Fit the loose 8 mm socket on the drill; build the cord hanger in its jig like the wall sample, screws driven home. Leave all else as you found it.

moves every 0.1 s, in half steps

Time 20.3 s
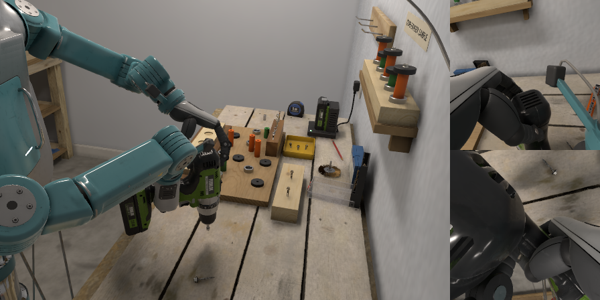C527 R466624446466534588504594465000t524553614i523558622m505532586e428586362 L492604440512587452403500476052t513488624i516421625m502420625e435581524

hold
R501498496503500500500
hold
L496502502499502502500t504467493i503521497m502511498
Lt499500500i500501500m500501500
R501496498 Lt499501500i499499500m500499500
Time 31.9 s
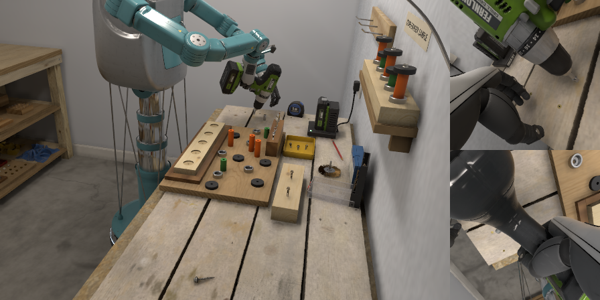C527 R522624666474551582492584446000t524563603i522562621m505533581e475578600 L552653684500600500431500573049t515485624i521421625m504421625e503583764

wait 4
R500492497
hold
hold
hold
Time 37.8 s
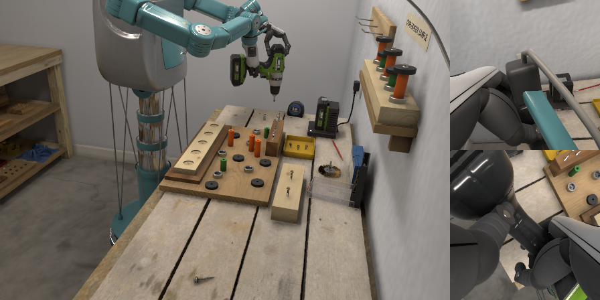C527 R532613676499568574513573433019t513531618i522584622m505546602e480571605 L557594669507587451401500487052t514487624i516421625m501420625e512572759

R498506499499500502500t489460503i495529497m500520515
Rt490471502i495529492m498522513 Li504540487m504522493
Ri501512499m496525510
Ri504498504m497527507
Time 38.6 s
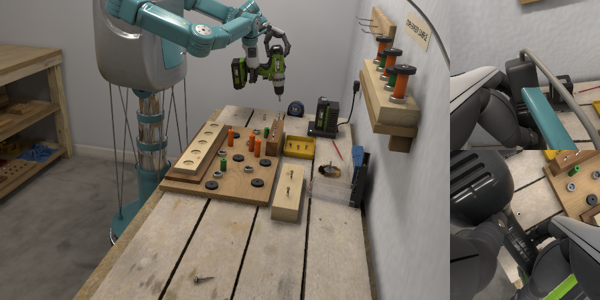C527 R532614675498568573512573433090t499496622i521601625m504601624e480571605 L557594669509586451401503487052t504487623i517422625m503419625e511573759

hold
Ri500499501 Lt519441474
hold
R497500500
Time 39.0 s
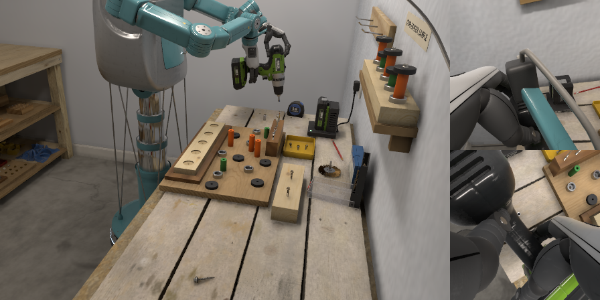C527 R532614675498568573512573433088t498497622i521600625m504600626e480571605 L557594669509586451401503487052t507487624i517422625m502419625e511573759

hold
hold
hold
R500500503506502502500t517491501i500506499m500506500 Lt517441473m502523494
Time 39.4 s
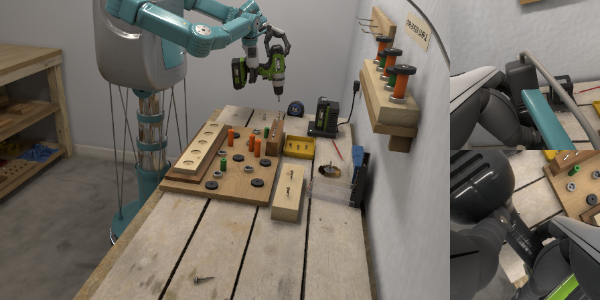C527 R532614675498568573512573433088t498497622i521600626m504600626e480571605 L557594669509587451401503487052t508487624i517422625m503419625e511573759

R505502507513504503500
R508504509517506504500t514493500
R508506512520508504500
R510504513522508505500
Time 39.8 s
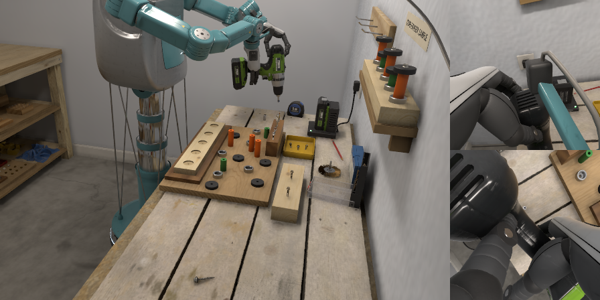C527 R534614678500559581507580441096t515488623i521606624m504606626e478574605 L557594669509587451401503487052t510488624i517422625m502420625e511573759

R511504512522508505500
R511504512522508505500
R508506512522508505500 Lt516440473m502522494
R508506512519508502500e494512498
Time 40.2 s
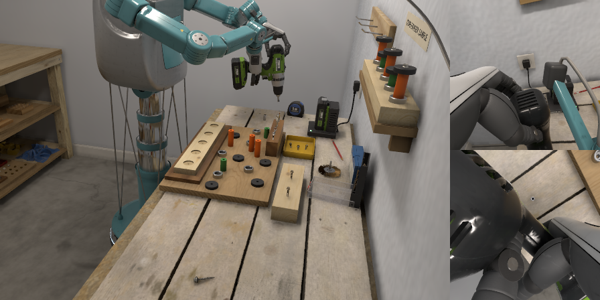C527 R536615681503544590500590456096t515488623i521606624m504606626e477578605 L557594669509587451401503487052t511488624i517422625m502420625e511572759

R508504509516506503500
R503500505510504500500
hold
hold
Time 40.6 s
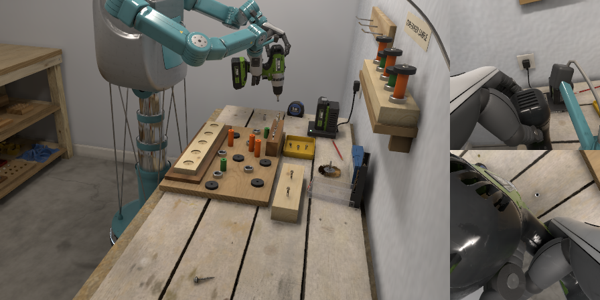C527 R538615682505539592499592461096t515488623i521606624m504606626e476579605 L557594669509587451401503487052t511488624i517422625m502420625e511573759

hold
R499500502
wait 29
Lt516440472m502521494
hold
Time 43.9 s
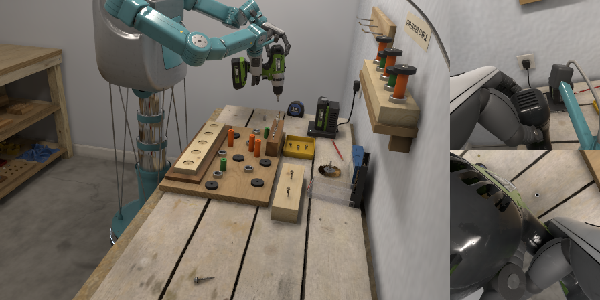C527 R538615682505539592499592461096t515488623i521606624m504606626e476579605 L557594669509587451401503488052t511488624i517422625m501420625e511573759

hold
hold
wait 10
Rt503516501i500493501m500489499
Rt504527501i500483503m500473499
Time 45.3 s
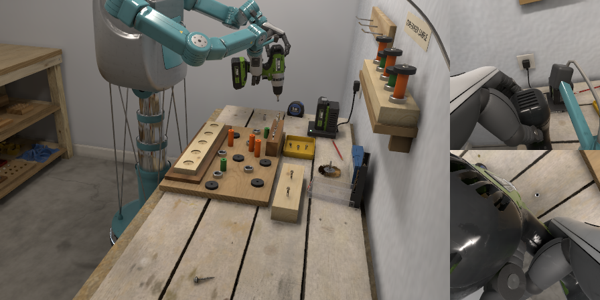C527 R538615682505539592499592461088t517497625i521601625m504599625e476579605 L557594669509587451401503488052t511488624i517422625m501420625e511573759

Rt504524501i500469503m500474501
Rt502513500i501469500m500474498
Ri501470497m501473491
R499498502500500500500i499471492m501473489
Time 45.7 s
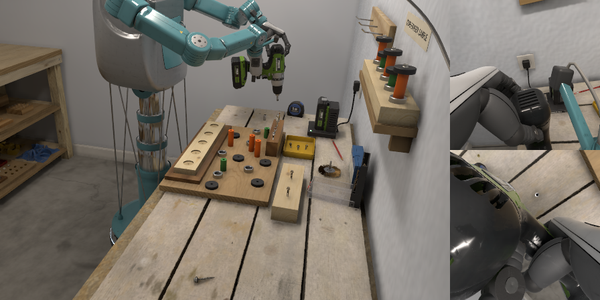C527 R537616682505539592498592461034t520514625i522565626m504562620e476579605 L557594669509587451401503488052t512488624i517422625m501420625e511572759

Rt500502500i498472489m501476486
Ri497474487m501479483
Rt499505500i495476484m501481481
Rt498507500i495478483m500485480
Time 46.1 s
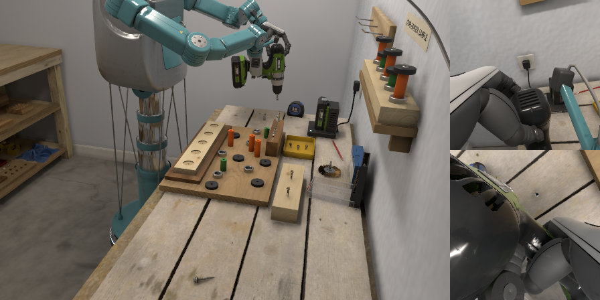C527 R537616681505538592498592462012t520512624i521543615m506535599e476579605 L557593669509587451401503488052t512488624i517422625m501420624e512572759

Rt498510499i495480481m500490481
Rt497513499i497481480m500496485
hold
Rt499520501i500488484m500503491
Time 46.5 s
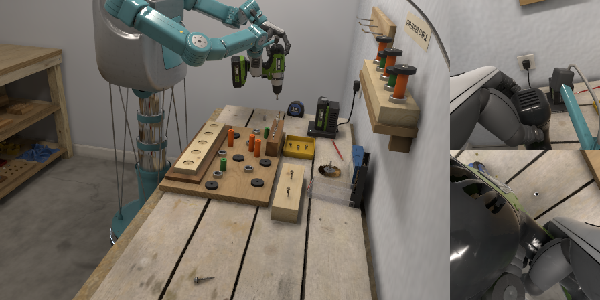C527 R537616681505538592497592462002t517516624i520536605m506529581e476579605 L557593669509587451401503488052t512488624i517422625m501421624e512572759

Rt500521501i500485480m500503492
Ri500486479m500504491
Rt500520499i499486480m500503490 Lm502519495
Ri499487483m500502489
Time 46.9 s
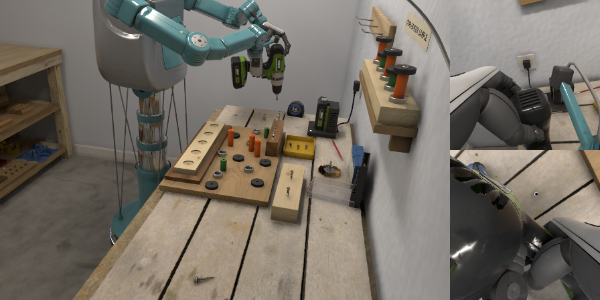C527 R538616681505539592497592462004t517516626i520538597m505532578e476579605 L557594669509587452401503487052t513488624i516422625m500421624e512572759

Ri499487486
Rt500521499
Lt513440473
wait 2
Lt510450483i504532491m503514497
Lt504482498i502510499m501505499
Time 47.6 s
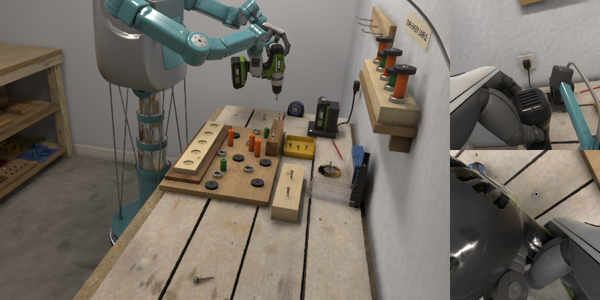C527 R538616682505539592497592462004t517517626i521538597m505532578e476579605 L557594669509587451401503487052t513488624i519422625m500421624e512572759

Lt500501500i499500500m499500500
Lt500501500i498498500m499499500
Lt501500500i498498500m500498500
Lt501500500i499497500m500498500
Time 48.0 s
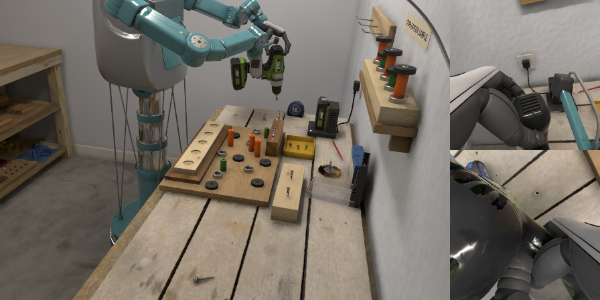C527 R537617682505537593497593463003t516518626i521539597m505532577e476580605 L557593669508587450401501487058t512492624i517420625m499419624e512572759

Lt502503499i500494500m501494500
Lt503508499i502489500m502489501
Lt503511499i503485500m503485501
Lt502508500i503488500m503488500
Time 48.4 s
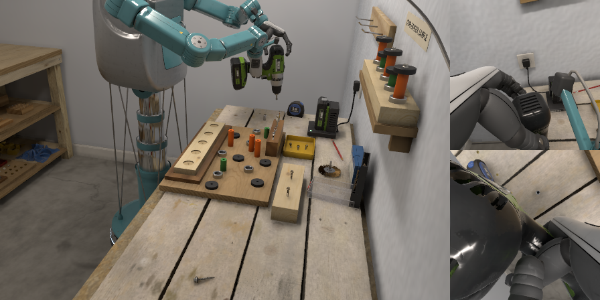C527 R537616682504537593497593464003t516518626i521539597m505532577e476580605 L557593669507587451401500487076t515499624i518408625m501408625e512572759

Lt500502501i503494500m503494500
Lt500499501i502500500m502500500
Li501503500m501503500
Lm500504500
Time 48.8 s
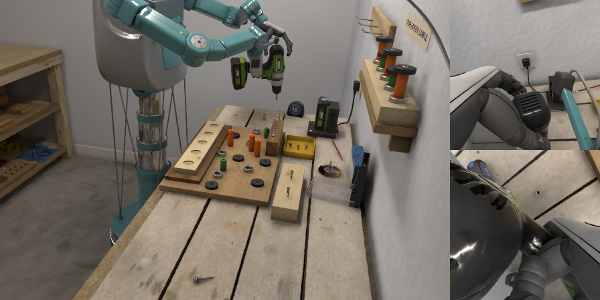C527 R537616682505536593497593464003t516518626i521539597m505532577e476580605 L557593669507587451401500487082t515501624i521405625m504404625e512572759

Lt500499500
hold
L497498500
L498490506
L497478513
